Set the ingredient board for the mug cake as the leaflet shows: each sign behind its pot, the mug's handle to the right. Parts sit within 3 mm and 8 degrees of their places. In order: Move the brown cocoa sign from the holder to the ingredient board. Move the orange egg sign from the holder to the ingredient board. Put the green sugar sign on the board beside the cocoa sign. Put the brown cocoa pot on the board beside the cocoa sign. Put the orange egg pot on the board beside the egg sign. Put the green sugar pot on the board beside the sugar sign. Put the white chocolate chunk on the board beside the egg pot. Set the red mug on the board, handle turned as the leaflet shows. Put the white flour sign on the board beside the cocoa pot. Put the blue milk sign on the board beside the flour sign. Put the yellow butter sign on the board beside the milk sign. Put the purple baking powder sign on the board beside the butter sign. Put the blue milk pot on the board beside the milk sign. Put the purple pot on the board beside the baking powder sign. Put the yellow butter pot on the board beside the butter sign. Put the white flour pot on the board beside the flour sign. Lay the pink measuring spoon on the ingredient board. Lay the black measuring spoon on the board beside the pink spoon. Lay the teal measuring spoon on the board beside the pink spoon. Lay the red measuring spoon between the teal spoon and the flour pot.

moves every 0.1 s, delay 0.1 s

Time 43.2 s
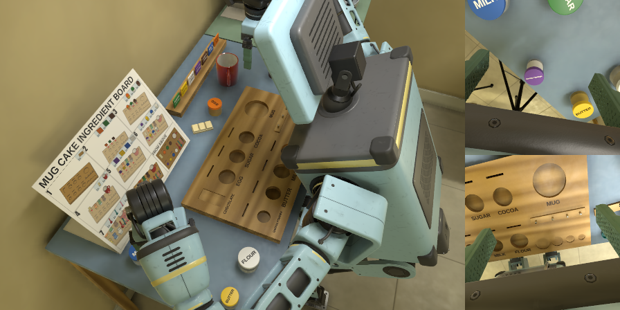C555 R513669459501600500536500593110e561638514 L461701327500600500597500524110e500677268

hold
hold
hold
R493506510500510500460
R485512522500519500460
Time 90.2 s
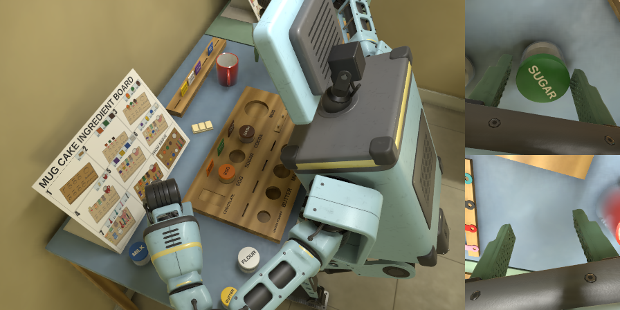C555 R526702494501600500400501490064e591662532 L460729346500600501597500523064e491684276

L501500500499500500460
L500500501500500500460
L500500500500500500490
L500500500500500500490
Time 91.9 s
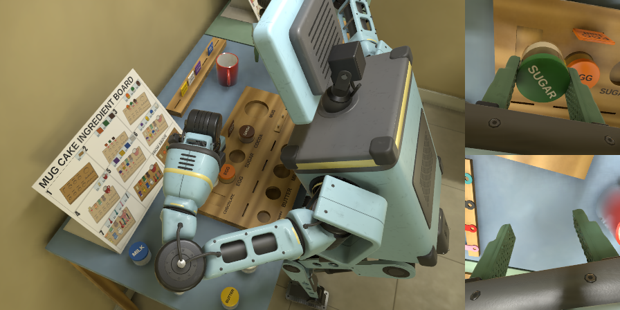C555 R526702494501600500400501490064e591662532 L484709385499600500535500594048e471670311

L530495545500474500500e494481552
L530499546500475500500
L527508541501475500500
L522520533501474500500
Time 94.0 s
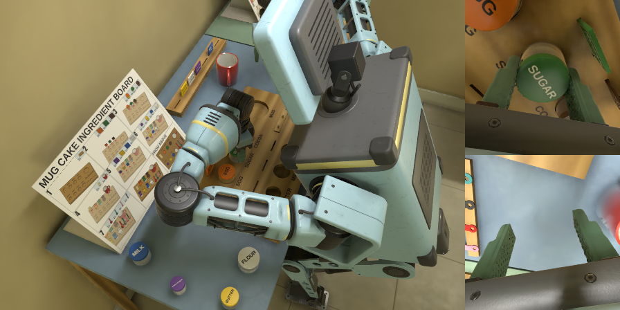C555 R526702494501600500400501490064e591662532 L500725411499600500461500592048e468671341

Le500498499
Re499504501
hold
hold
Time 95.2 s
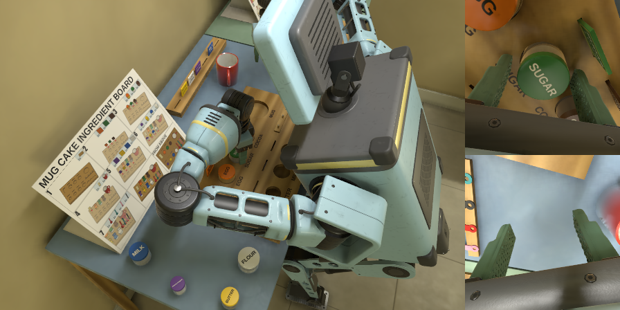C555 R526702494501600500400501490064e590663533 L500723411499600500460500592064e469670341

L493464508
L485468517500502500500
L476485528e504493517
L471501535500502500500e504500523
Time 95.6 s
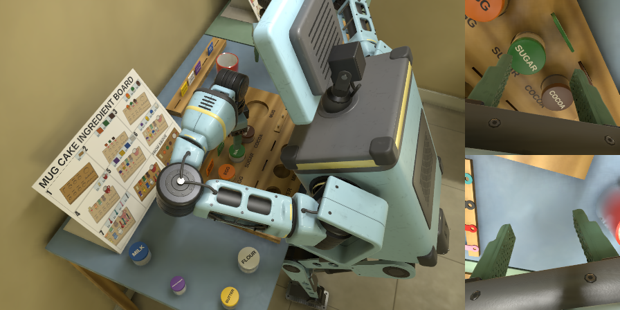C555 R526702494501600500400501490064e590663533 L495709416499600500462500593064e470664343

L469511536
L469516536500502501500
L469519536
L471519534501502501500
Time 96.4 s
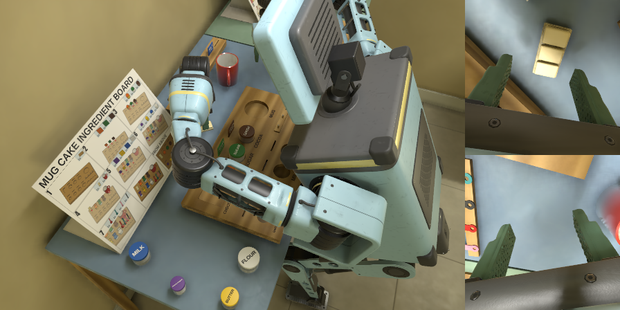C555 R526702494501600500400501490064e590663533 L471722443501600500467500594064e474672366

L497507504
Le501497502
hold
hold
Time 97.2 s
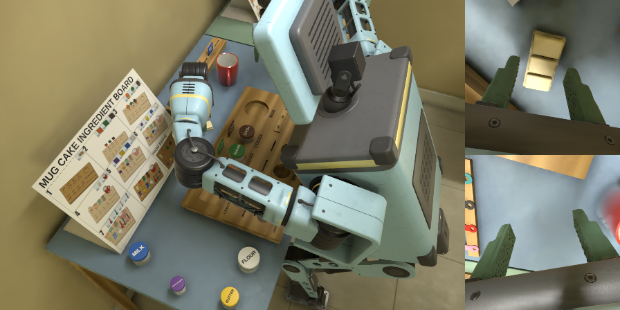C555 R526702494501600500400501490064e591663533 L469729445500600500468500595049e475675368

L500509500
hold
hold
L500499500500500500460
L500499500500500500460
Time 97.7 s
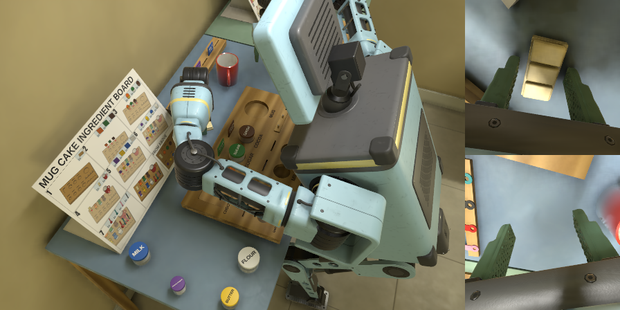C555 R526702494501600500400501490064e591663533 L469733445500600500468500595049e475677368

L500500500500500500460
L500500500500500500465
hold
hold
L500498500500501500500
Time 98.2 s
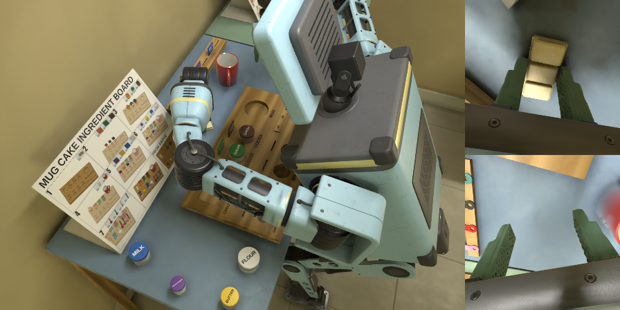C555 R526702494501600500400501490064e591663533 L469732445500600500468500595033e475677368

L500486499500504500500
L500472497500507500500
L501462488500509500500e497478488
L503458479500510500500e493477479
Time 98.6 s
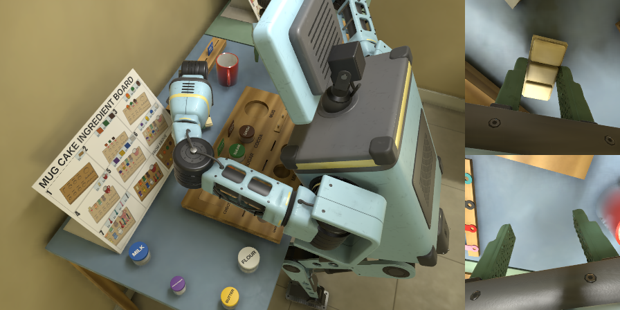C555 R526702494501600500400501490064e590663533 L470724444500600500475500597033e475674367

L505466466500510500500e490483466
L506478455500510499500e488489457
L507489448499510499500e489493451
L508495446499510499500
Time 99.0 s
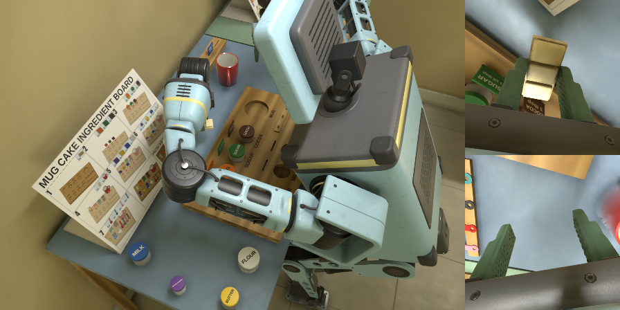C555 R526703494501600500400501490064e591663533 L472711427499600501491499600033e471666353

L508497446499510499500
L508498446499510499500
L508499446499510500500
L508499446500511500500
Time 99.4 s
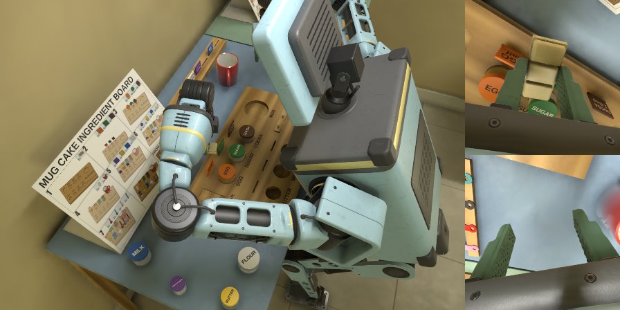C555 R526702494500600500400500490064e590664533 L476710403499600500506500600033e469667330

L508502446500511499500e508506447
L507507449499510499500e511506449
L506519458499510499500
L505529469499510499500
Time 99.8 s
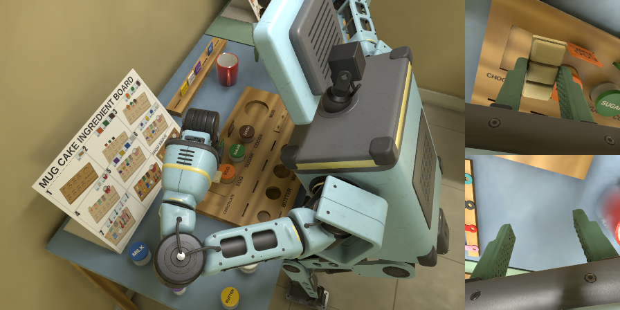C555 R526702494501600500400501490064e591663533 L480712381499600500523500597033e473669307

L503528483500510500500
L501522493500509500500
L500512498500506500500
hold
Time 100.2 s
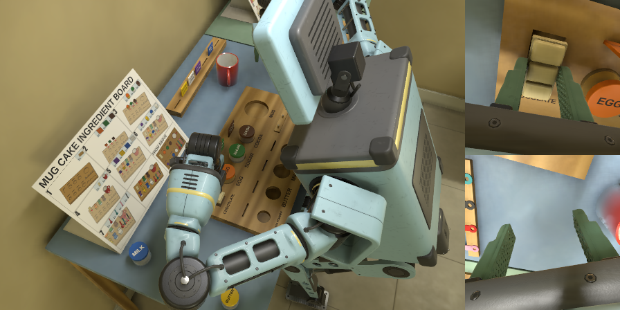C555 R526702494501600500400501490064e591663533 L481723374500600500536500593033e476676298

L500500500
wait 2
L500502500500500501500
L500504500500500502500
L500505500500499502500
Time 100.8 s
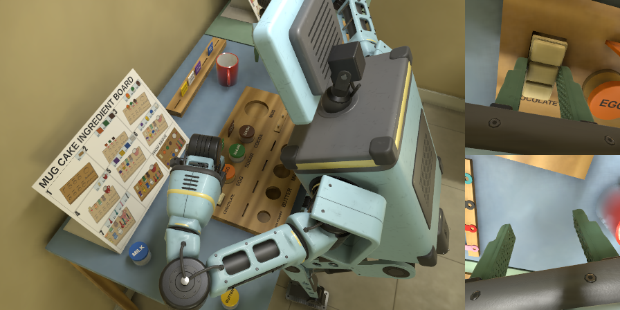C555 R526702494501600500400501490064e590663533 L481724374499600500537500593033e476677297

L500505500
L500505500500500500500
L500505500
L500504500
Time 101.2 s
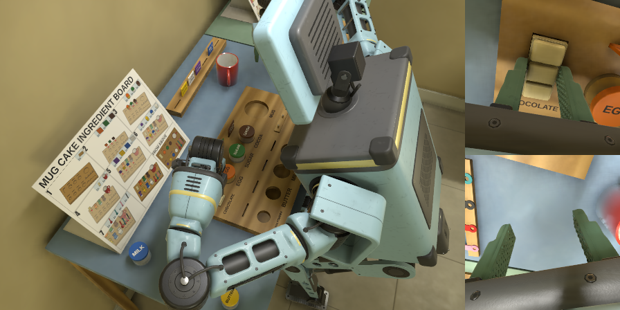C555 R526702494501600500400501490064e590663533 L481726374497600500536501593033e476678297

hold
hold
R500500500500500500534 L500501500500500500531
hold
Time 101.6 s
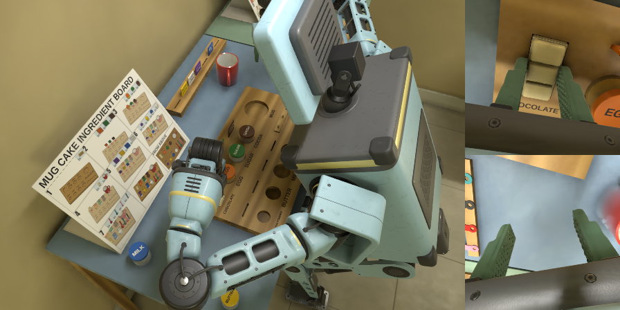C555 R526702494501600500400501490064e590663533 L481727374498600500537501593033e476678297

hold
hold
hold
hold
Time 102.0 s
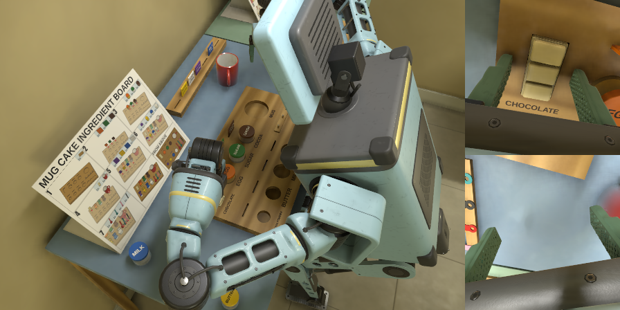C555 R526702494501600500400501490098e590663533 L481727374498600500537501593064e476678297

R497500501 L500497500
R488501504 L499486500500503500500
R477503508 L497474497500506500500
R468504511 L494466488500508500500
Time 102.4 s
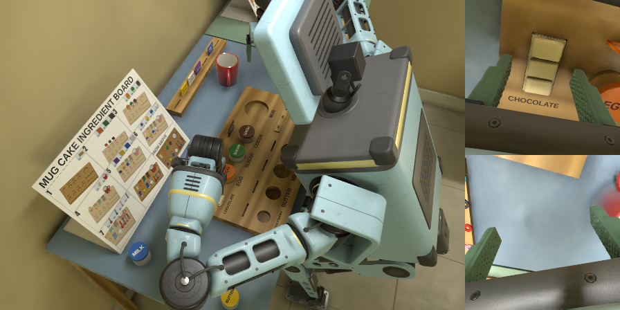C555 R521703496501600500400501490098e587663532 L481721373497600500541501591064e476676297

R462504513 L489465479500510500500e512485481
R458504514 L484472469500510500500e517490472
R458505514 L481481461499510499500
R462505513e473498492 L479488457499511499500
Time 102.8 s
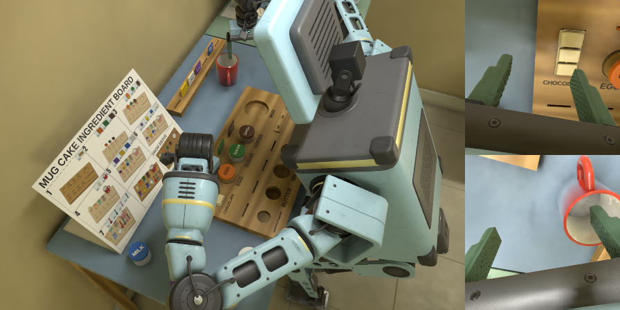C555 R503705501501600500400501490098e573662529 L475708360498600500554501584064e483672286

R468503511e478495492 L478490457500511500500
R476502509 L478492456500511500500
R483502506 L478493456499511500500
R491501503 L479493456499510500500
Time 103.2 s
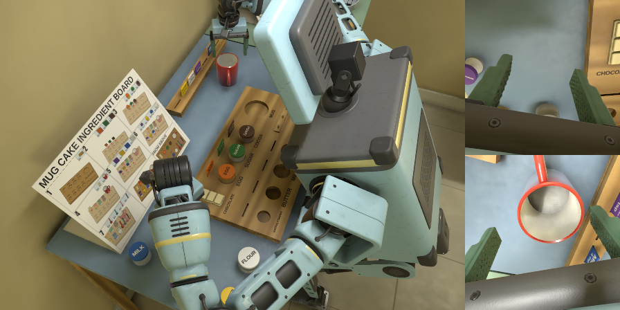C555 R492706505501600500400501490098e566660526 L467705343499600501566500575064e492674275

R497500501 L479493457499510500500
L481494460499511500500
L483495466499511500500
L487495474499511500500
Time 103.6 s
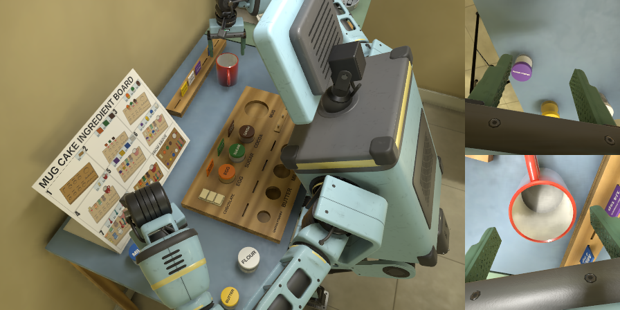C555 R491706505501600500400501490098e564661526 L459702324500600501578500563064e501676267

L491496482499510500500
L495499491
hold
hold
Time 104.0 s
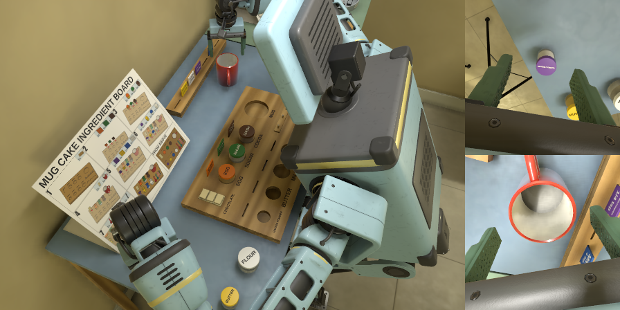C555 R491706505501600500400501490098e564661526 L456701318500600500584500554064e503677266

R500501500
R500509500
R500518500
R500524501
R500526501
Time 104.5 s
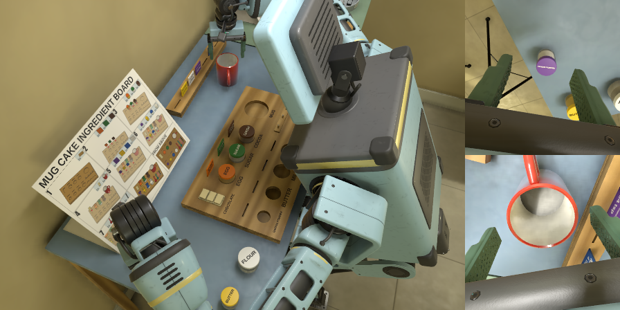C555 R491712505501600500400501490098e565663527 L456701318500600500584500554064e503677266

R500523500
R499517500
R500509500
hold
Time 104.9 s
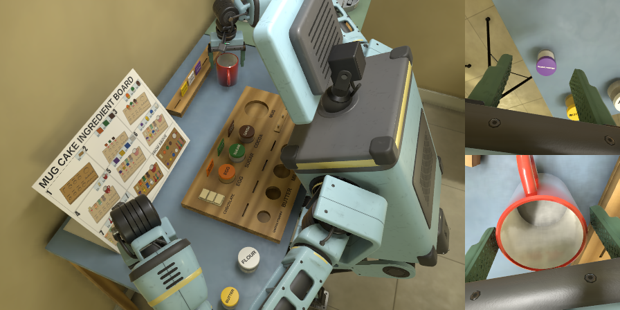C555 R491721506501600500400501490098e565667527 L456701318500600500584500554064e503677266

hold
hold
R500500500500500500460
R500500500500500500460
R500500500500500500460
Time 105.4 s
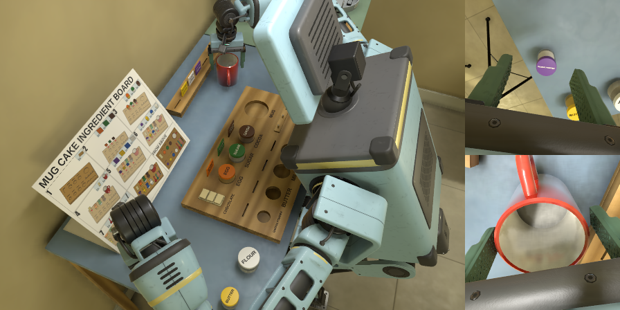C555 R491721506501600500400501490091e565667527 L456701318500600500584500554064e503677266

R500500500500500500460
R500500500500500500490
R500500500500500500490
R500500500500500500490
hold
R500496499500494500500
R500490499500485500500
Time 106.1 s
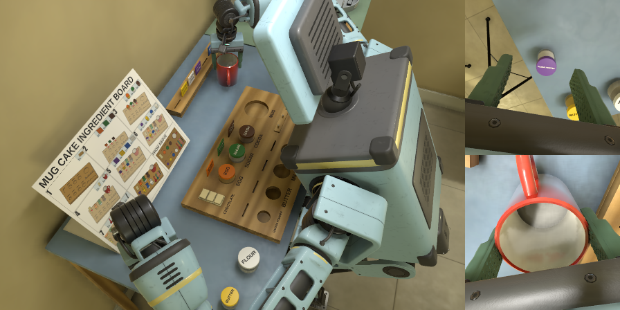C555 R491721506501600500400500490080e565667527 L456701318500600500584500554064e503677266

R501484496500477500500
R504482492500473500500
R506482487500471500500e503491499
R509485483500471500500
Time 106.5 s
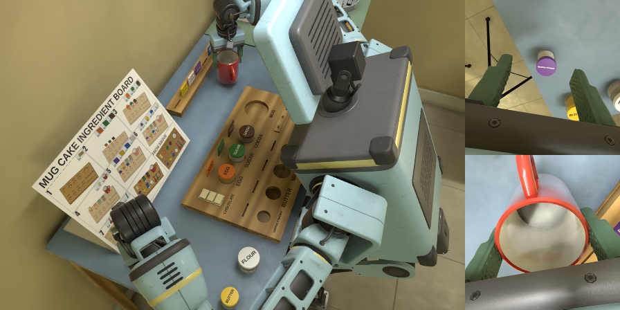C555 R492716504501600500409501459080e565665527 L455701318500600500584500554064e503677266

R511488480500471500500
R512491478500471500500
R513494477500470500500
R513496476500470500500
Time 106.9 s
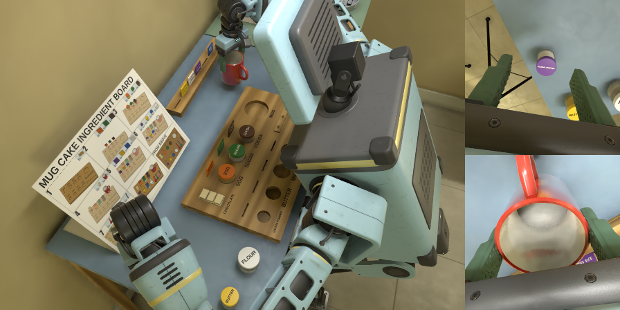C555 R497710494500600500440500420080e566663527 L456701318500600500584500554064e503677266

R513496476500471500500e501498500
R513496476500471500500e500496499
R513496476500471500500e499497499
R513497476500471500500e499497499
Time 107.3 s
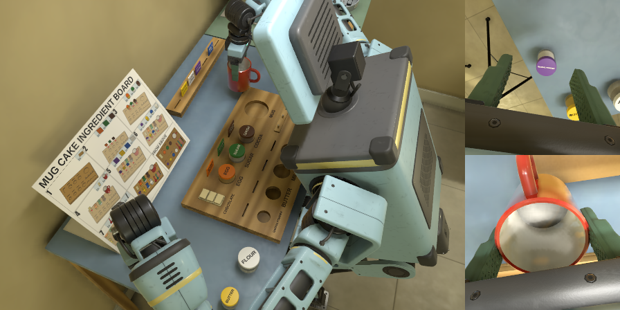C555 R502709485500600500477500403080e566662527 L455701318500600500584500554064e503677266

R513497477500471499500
R514496477500471499500
R514497476500471500500 L500499500
R513498477500471500500
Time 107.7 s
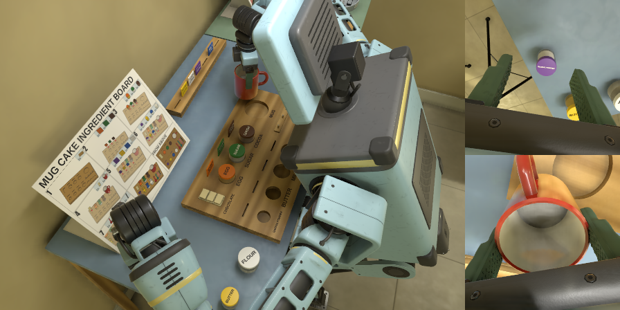C555 R509707475500600500522500402080e565662526 L456701318500600500584500554064e503677266

R512499479499471499500
R511501481499471499500e495499498
R509502485500471500500
R507503488501471500500
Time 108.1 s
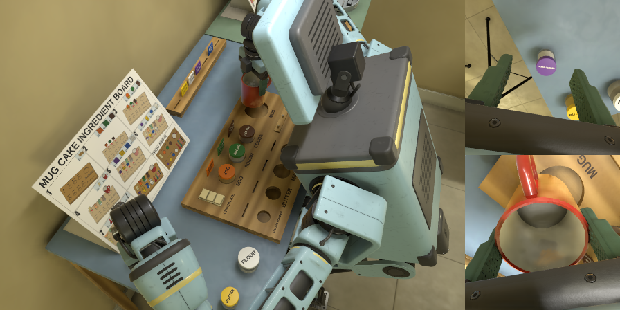C555 R515708464500600500567499426080e562662525 L455701318500600500584500554064e503677266

R505505491500472500500
R503507495500474500500
R502507498500481500500
R501503499500491499500
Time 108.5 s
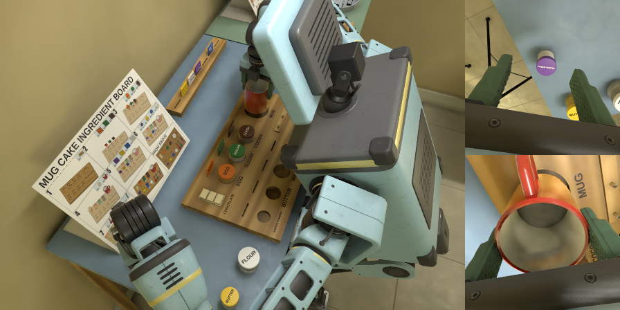C555 R517710461500600500590500456080e560664525 L456701318500600500584500554064e503677266

hold
R500498500500500500500
hold
R500500500
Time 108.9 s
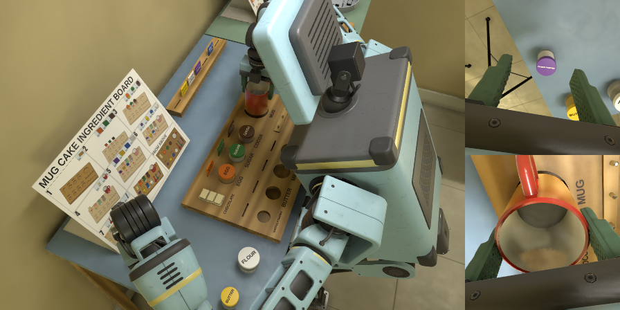C555 R517711461501600500593499463080e560665525 L455701318500600500584500554064e503677266

R500503500
R500504500e501498500
R500504500
R500504500
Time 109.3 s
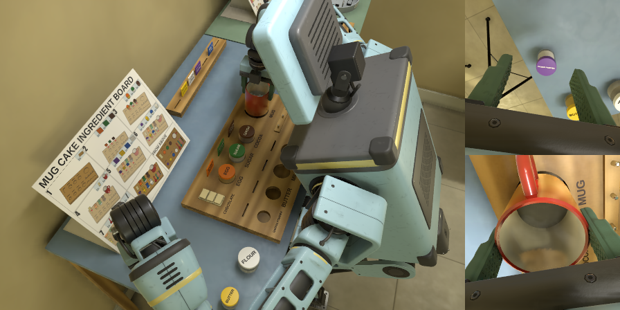C555 R517712461501600500593499463080e560665525 L455701318500600500584500554064e503677266

R500505500
R500505500
R500505500
R500505500
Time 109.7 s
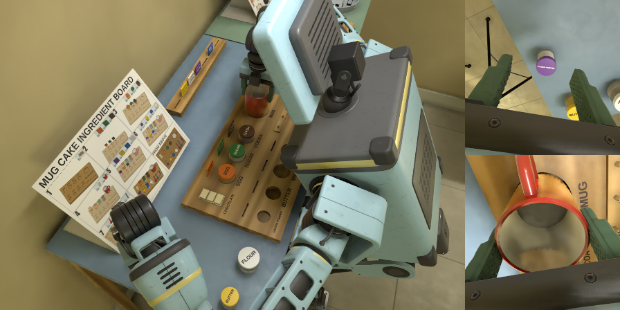C555 R517715461501600500593499463080e560666525 L456701318500600500584500554064e503677266

R500505500
R500504500
R501503500
hold
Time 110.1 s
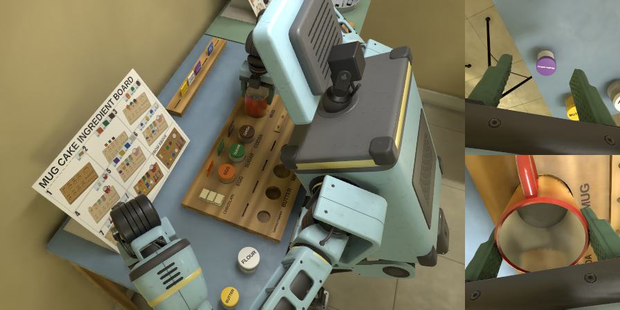C555 R517717461501600500593499463080e560667525 L456701318500600500584500554064e503677266

hold
R500499500
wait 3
R500500500500500500518
hold
hold
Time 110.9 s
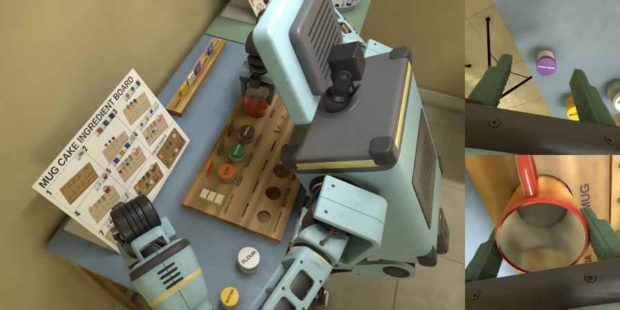C555 R517717461501600500593499463094e560667525 L456701318500600500584500554064e503677266

hold
R500495500
R500483500
R498471501
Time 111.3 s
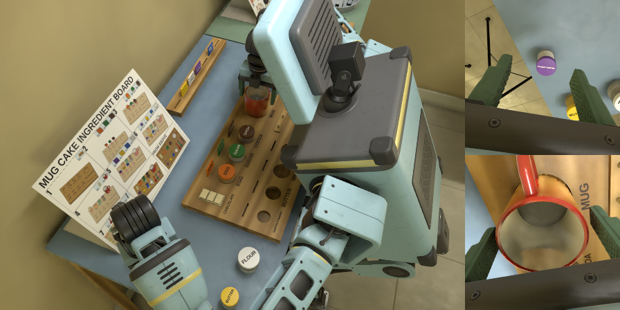C555 R517714461501600500593499463098e560666525 L456701318500600500584500554064e503677266

R494461503
R486461508
R473474516e496488495
R463490523500499500500
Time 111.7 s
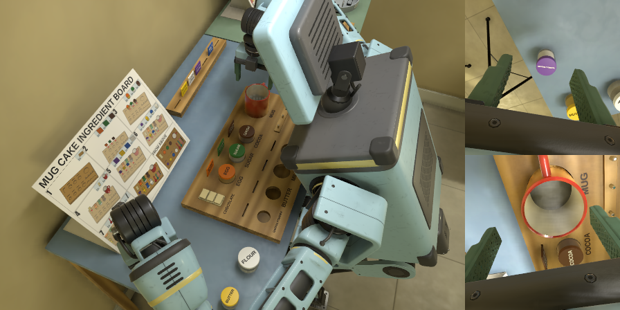C555 R512700464501600500593499463098e559661523 L456701318500600500584500554064e503677266

R458502526
R457509527
R457512527
R457512527
